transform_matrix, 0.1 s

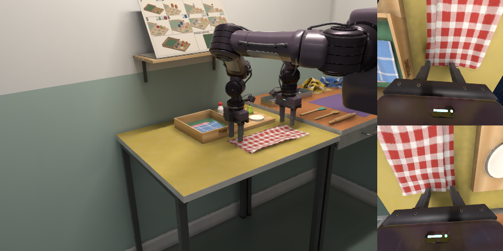R 532 -122 34, 1 1 -100, 100 -3 1, 49. L 540 167 33, 0 -1 -100, -100 4 0, 49. Base. Camera -388 918 539, 81 -46 -35, -51 -86 -6
right matrix: 0.031 1.000 0.005 0.532 1.000 -0.031 0.006 -0.122 0.006 0.005 -1.000 0.034; gripper: 0.049
left matrix: -0.039 -0.999 0.002 0.540 -0.999 0.039 -0.005 0.167 0.005 -0.002 -1.000 0.033; gripper: 0.049
base: 0.000 0.000 0.000

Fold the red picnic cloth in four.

right matrix: 0.028 1.000 0.004 0.530 1.000 -0.028 -0.001 -0.122 0.000 0.004 -1.000 0.023
left matrix: -0.036 -0.999 0.003 0.539 -0.999 0.036 0.000 0.167 0.000 -0.003 -1.000 0.022
